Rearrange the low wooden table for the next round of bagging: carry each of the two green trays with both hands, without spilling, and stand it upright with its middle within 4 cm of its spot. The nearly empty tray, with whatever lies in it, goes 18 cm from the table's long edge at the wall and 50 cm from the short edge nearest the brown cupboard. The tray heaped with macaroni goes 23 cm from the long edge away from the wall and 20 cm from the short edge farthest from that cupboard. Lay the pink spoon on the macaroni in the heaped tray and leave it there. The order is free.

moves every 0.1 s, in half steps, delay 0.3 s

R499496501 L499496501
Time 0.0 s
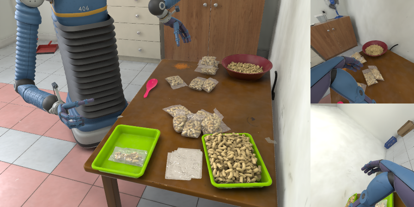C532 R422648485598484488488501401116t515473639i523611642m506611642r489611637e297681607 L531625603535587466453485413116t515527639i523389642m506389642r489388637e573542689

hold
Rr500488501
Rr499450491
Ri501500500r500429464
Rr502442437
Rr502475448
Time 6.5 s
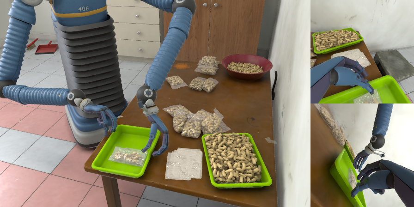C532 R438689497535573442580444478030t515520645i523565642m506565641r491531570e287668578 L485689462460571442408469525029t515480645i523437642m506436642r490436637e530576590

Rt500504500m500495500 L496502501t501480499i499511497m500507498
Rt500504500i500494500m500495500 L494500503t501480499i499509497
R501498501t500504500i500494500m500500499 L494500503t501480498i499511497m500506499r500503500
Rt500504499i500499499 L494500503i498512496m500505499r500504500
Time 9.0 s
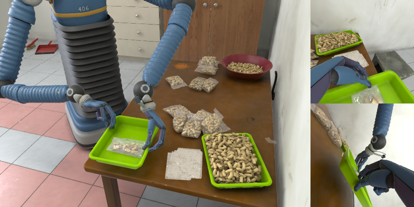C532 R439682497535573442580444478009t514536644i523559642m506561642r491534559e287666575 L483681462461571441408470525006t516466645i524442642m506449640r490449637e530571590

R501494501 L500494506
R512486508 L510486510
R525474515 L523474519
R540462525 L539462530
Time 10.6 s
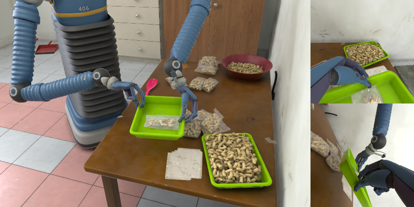C532 R474669519543573447582444490009t514536644i523558642m506561642r491535558e314670567 L523669491470571436406469511006t516466645i522442642m506449640r490449637e557559623

R572496534500480500500 L580496571501482499500e532532585
R572496534500480500500 L579494574500482500500e527522579
R574496535501482499500 L579496574500484500500e521508573
R575496534501482499500 L578496572500484500500e517502566
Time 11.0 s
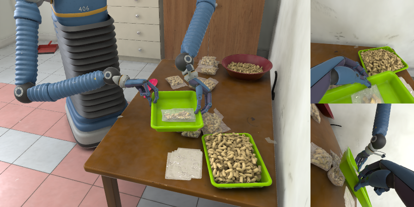C532 R489669527550573453583444501009t514535644i523558642m506561642r491536557e324667561 L542669506478570432405469498006t516466645i522442642m506449640r490449637e565559639

R575496534500482500500 L578496572500482500500e515502563
R578496534500482500500 L579496574500482500500e513504564
R578494534500480500500 L579494574500482500500e511502561
R579494535503480500500 L578494575500482500500e509502563
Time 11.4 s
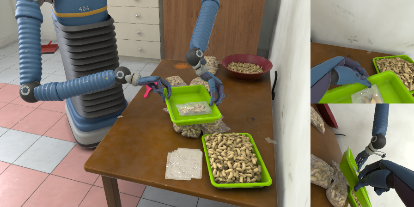C532 R505669535556573461582444513009t514535644i523558642m506560642r491536557e336662553 L560669521487571430406469486006t516466645i522442642m506449640r490449637e570561656

R579496533503482500500 L577494574500482500500e506502557
R581496534500482500500 L577496574500482500500e505504555
R584494534500482500500 L578494572500482500500e504504557
R585496536500482500500 L578498575500482500500e502504552
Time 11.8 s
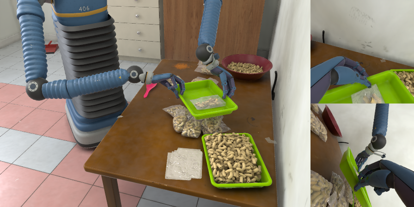C532 R522669542561573469579444524009t514535644i523558642m506560642r491536557e350653545 L579669536497571429409469473006t516466645i522442642m506449640r490449637e573561671

R586494537500482500500 L578496572500484500500e501502551
R586494543501486499500 L580494571501486499500e500502547
R590494547501490499500 L581492569500490497500
R591494554500494500500 L584494567499494499500e495518554
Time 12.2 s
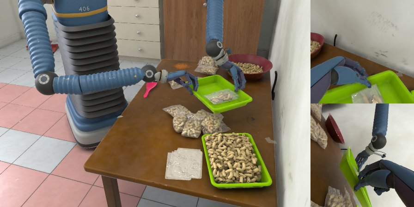C532 R540669550564573477576444534009t514535644i523558642m506560642r491536557e367642538 L597669552507571429414469461006t516466645i522442642m506449640r490449637e574561684

R593496559500496500500 L587498564500496500500
R590510561 L585510563
R582534555 L577532557
R564558542 L558558542i498520491
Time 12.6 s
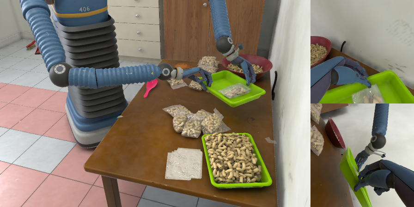C532 R559669560566573483572444540009t514535644i523558642m506560642r491536557e387632540 L615669567513571430417469454006t516466645i522441642m506449640r490449637e573562697

R540578528 L537578525
R518582513 L515582510e503532448
R505572506 L501572504e503530445
R500552500 L497550500
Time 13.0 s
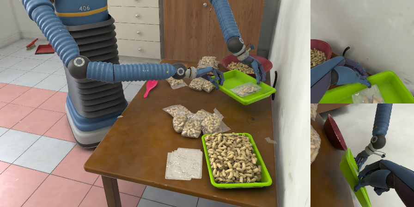C532 R576677571566573484572444541009t514535644i523558642m506560642r491536557e404631552 L632677578513571431417469453005t516466645i523442642m506449640r490449637e573565702

R499534501 L496534501
R500516503 L496516498
hold
hold
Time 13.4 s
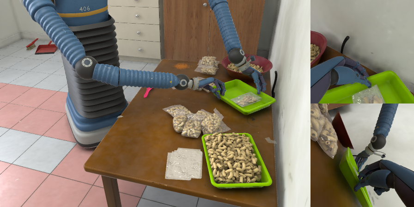C532 R578693573566573484572444541009t514535644i523558642m506560642r491536557e409635560 L634693580513571431418469453005t516466645i524442642m506449640r490449637e573570695

hold
hold
hold
R500496500t503520497i499491497m500492497 Lt500487499i497516494
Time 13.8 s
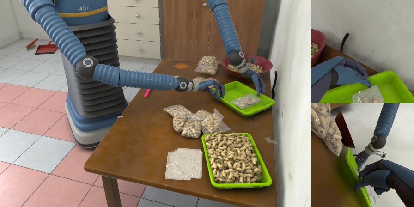C532 R578695573567573484572444541009t514535644i523558642m506560642r491536557e409636561 L634695580514571430418469453006t516466645i524442642m506449640r490449637e573572693

Rt501508499i499496499m500497499 Lt500494500i499507498
Rt500499500i499500500m499500500 Lt500500499i500499500m500499500
Ri500501500m500501500 Lt500501500r500499500
Lm500498500r500498500
Rt500501501i500501500m500501500 Lt499500500i500500499r500498500
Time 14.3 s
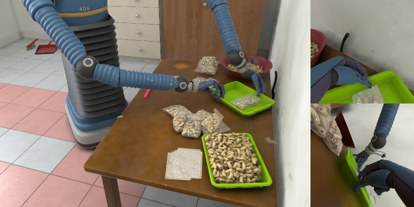C532 R578696573567573484572444541011t514534644i523558642m506561642r491536557e409636561 L634695580514571431418469453007t517467645i524442642m506449640r490449637e573572693

Rt500499501i500502500m500502500 Lt499502500i500499499m500497500r500497500
Rt500493501i500506500m500506500r500499502 Lt499507500i499495500m500493501r500493500
Rt501483500i500508500m500508500r500498506 Lt499510500i499495500m500492502r500491500
Rt501486499r500498506 Li499497501
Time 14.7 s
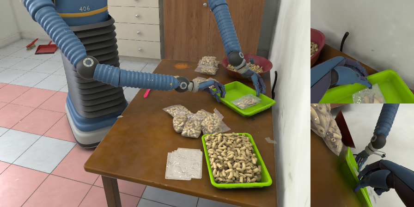C532 R578696572566573483572444541014t514532645i523560642m506562642r491536557e409636561 L634695579513571431417469453011t517470645i524439642m506447640r490446637e573572693

Rt501493499i500502500m501502500r500498507 Li500501500m500497501
Ri500499500m501499500r500498506 Lt499501499i500503500
Ri500498500m500498500r500498505 Li500503500
Rm500497500r500499503
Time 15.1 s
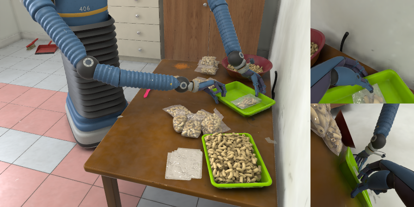C532 R578696572566573483572444541038t515517645i523568642m506570642r491533564e409636561 L634695579513571431417469453027t515479645i523434642m506439641r490437637e573572693

Rm500497500 L503494503
Rr500500501 L504494504
L504494504
R497494503 L504494504
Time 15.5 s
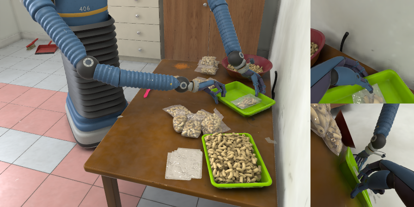C532 R578696572566573483572444541035t515517644i523566642m506567642r491531570e409636561 L634695579513571431417469453026t515479644i523438642m506438642r490437637e573572693

R496492501 L504492504
R497482500 L500480503
R499468501 L499464501
R500450503 L499444501
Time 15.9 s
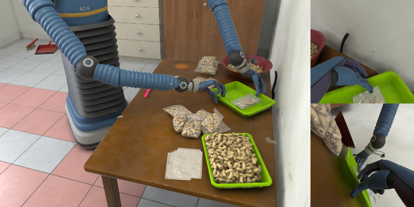C532 R578695573566573483572444541034t515517644i523566642m506566642r491531570e409636561 L636695580513571431417469453026t515479644i523438642m506438642r490437637e573572693

R501436504t500499500i500501500m500501500 L498428504t500501500i500499500m500499501r500499500
R507428507t500497500i500503500m500503500 L497418508t500505500i500496500m500495501r500496500e497474535
R514428512t500499500i500501500m500501500 L495416513t500501500i500499500m500499500r500499500e497474535
R517432512t500496500i500504500m500504500 L495422515t500503500i500497500m500497500r500497500e496478537
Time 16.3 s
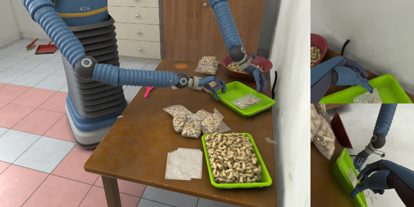C532 R578690573566573483572444541034t515517644i523566642m506566642r491531570e408635559 L636689581513571431417469453026t515479644i523438642m506438642r490437637e573569697

R514444509m500503500 L497434514t500506500i500495500m500495500r500495500
R508464506 L497458508t500507500i500494500m500494500r500494500
R503482503500500500500
hold
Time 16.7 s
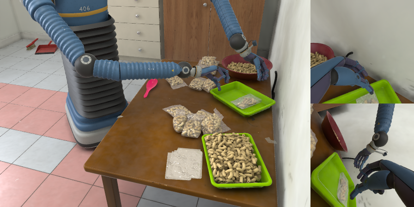C532 R582674574566573483572444541042t515513644i523570642m506570642r491531570e410631556 L635671583513571431417469453033t515482644i523434642m506434642r490433638e572563707

hold
L497494500
hold
L497492500
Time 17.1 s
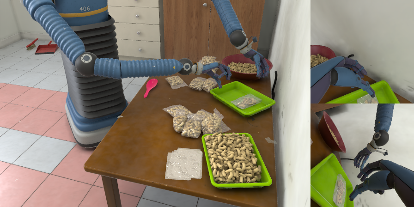C532 R583671575566573484572444541044t515512644i523571642m506571642r491531570e411629555 L635668584513571431417469453044t515488644i523429642m506429642r490429638e572563710

R496494501 L497490500
L497490500
hold
hold
hold
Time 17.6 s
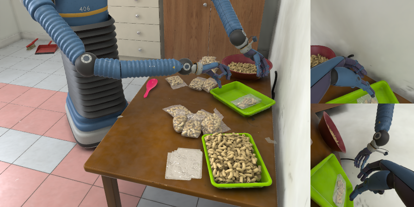C532 R582671575566573483572444541045t515512644i523571642m506571642r491531570e410629555 L635667584513571431417469453044t515488644i523429642m506429642r490429638e572562711

R499494501 L497492500
R499492501
Re507508496 L499492501e501514499
R496494501e506520492 Le501526504
Re506528489 Le501534507
R499488499e509524486 Le500532508
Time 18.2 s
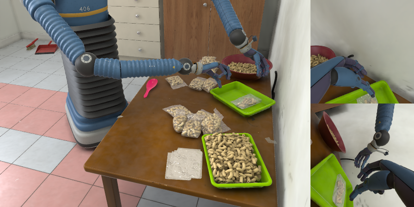C532 R582671575566573483572444541045t515512644i523571642m506571642r491531570e410629555 L635666584513571431417469453044t515488644i523429642m506429642r490429638e572562711

R499490501e510530485 L497488500e501538510
Re509538483 Le501544513
Re511540482 Le500548511
Re512540483 Le500548511
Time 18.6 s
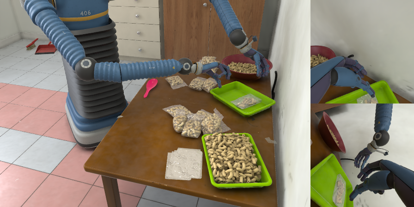C532 R582671575566573484572444541045t515512644i523571642m506571642r491531570e410635552 L635666584513571431417469453044t515488644i523429642m506429642r490429638e571568714

Re512538483 Le498548510
Re513538485 Le500548508
R499494501e513538485 L499494499e500550508
Re515538486 L500496500e500548506
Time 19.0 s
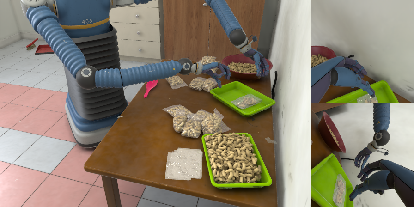C532 R582671575566573483572444541045t515512644i523571642m506571642r491531570e411644548 L635666584513571431417469453044t515488644i523429642m506429642r490429638e571578719

R499496501e513532488 Le501542504
Re512526492 L497494500e501534501
R499496501e510520496 L497496500e501526499
R499498501e510516499 Le502520496
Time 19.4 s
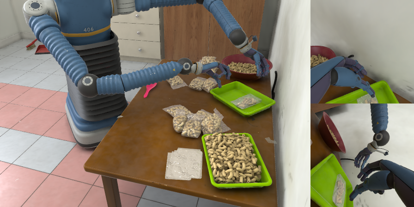C532 R582671575566573483572444541045t515512644i523571642m506571642r491531570e412653544 L635667584513571431417469453044t515488644i523429642m506429642r490429638e570588722

Re508510500 L497500500
hold
hold
hold
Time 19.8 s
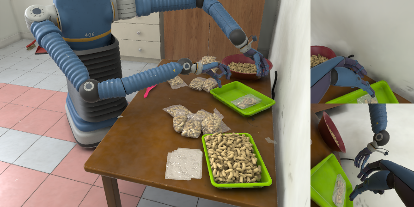C532 R582671575566573483572444541045t515512644i523571642m506571642r491531570e413658542 L635666584513571431417469453044t515488644i523429642m506429642r490429638e570594724

hold
hold
R490496477t500502500i500498500m500498500e495472474 L491498481t500498500i500503500m500503500r500503500
R479496448i500499500m500499500e484444444 L483496458500502500500i500502500m500501500
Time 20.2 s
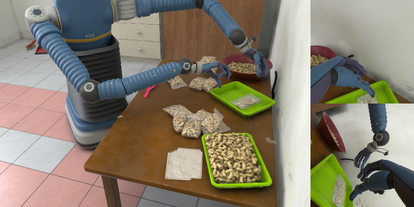C532 R582671575566573483572444541045t515512644i523571642m506571642r491531570e413659542 L635666584513571430417469453044t515488644i523429642m506429642r490429638e570595724

R470496418503504500500t500509501i500495499m500496499r500501498e473428427 L475496438500506497500t500491501i499505499m500503499
R465498407506506500500t500502500i500498500m500498500r500501500e466438431 L473500430500508494500t500498500i500501500m500501500
R464496400507506499500t500506500i500497499m500497499r500500499e460458442 L469500422500510494500t500495500i500504499m500503499
R463494398507508499500t500497499i500501500m500500501r500499501e458476455 L469498420500512494500t500503499i501499500m500500501
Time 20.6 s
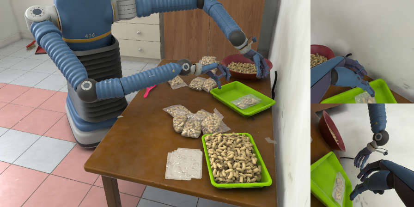C532 R580671570566573483572444541042t515513644i523570642m506570642r491531570e411653536 L633666579513571430417469454041t515487644i523431642m506431642r490431638e571594720

R461494397507508499500e456480462 L469498420502514493500m500499500
R461494397507508499500i500501501r500500501e459480465 L469498420500514492500
R463494395507508499500 L468498418499514493500
R463498398507508499500 L469502420500512494500t500501500e513498425
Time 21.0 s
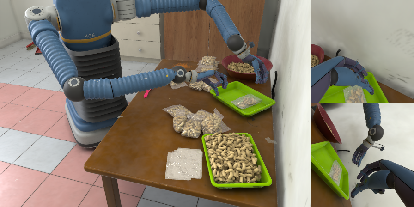C532 R572671549566573483574442534034t515518645i523567641m506567641r491532570e401645523 L626667563510570430413473460033t515482645i523434641m506433642r490431638e575594708

R464496397507508499500 L469498420500512492500e511496421
R464492397507508499500 L469496420500514492500e508498424
R461496397507510499500 L469500420502514493500e507502422
R463494398507510499500 L468496418499512493500e504502422
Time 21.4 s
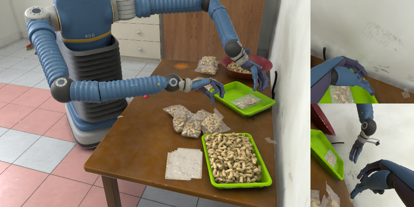C532 R564670527566574483575439527037t515516644i523568642m506568642r491531571e390640515 L619668546507570429408477469037t515484644i523433642m506432642r490431638e577593694

R463498398507508499500 L469498420499512493500
R464488397506508497500 L469494420500514492500
R460494398507508499500 L467498421502514493500
R461498397507508499500 L467504421500512494500
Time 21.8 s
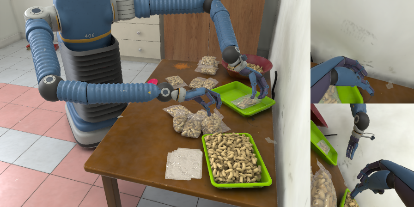C532 R555671505565574483576438518037t515516644i523568642m506568642r491531571e381633509 L612669528504570429404483478038t515485644i523433642m506432642r490431638e578592679

R463492398507508499500 L470498418499512493500e493504416
R463494398506510500500 L469496420500512492500e490502416
R461496397506510500500 L469500420500512492500e487508416
R464496400507508499500 L470506421499512493500e485514416
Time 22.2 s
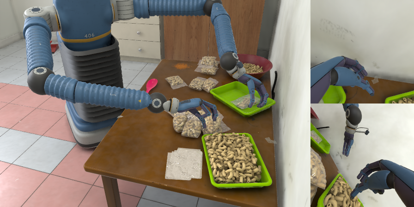C532 R547670482565574483576435511037t515516644i523568642m506568642r491531571e376620503 L605669511500570429402487488038t515485644i523433642m506432642r490431638e577593664

R470508403506506500500 L473518424500510494500
R476522410503506500500 L477528431502508496500
R490538436 L483536450500504497500
R503544465 L491536470
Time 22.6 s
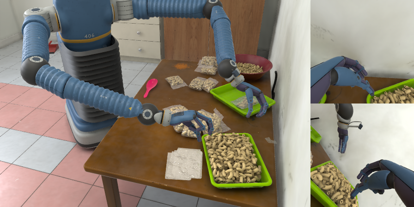C532 R539670460565574482576435502037t515516644i523568642m506568642r491531571e375607500 L598671494497570429400493497038t515485644i523433642m506432642r490431638e575593648

R506526489 L496516487
L497500497
hold
R497498503
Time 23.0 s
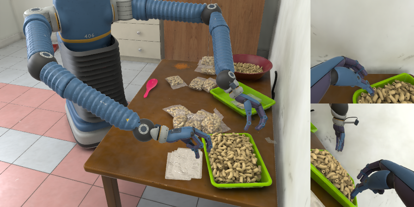C532 R536678445564574482576435499037t515516644i523568642m506568642r491531571e383606503 L594679482496571430400495501038t515485644i523433642m506432642r490431638e571598636

L499500501
R499498501
L500496500
L501496501
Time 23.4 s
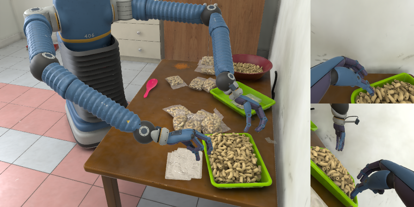C532 R536678445564574482576435500037t515516644i523568642m506568642r491531571e384607503 L594679482496571429400495501038t515485644i523433642m506432642r490431638e571598636

hold
hold
hold
hold
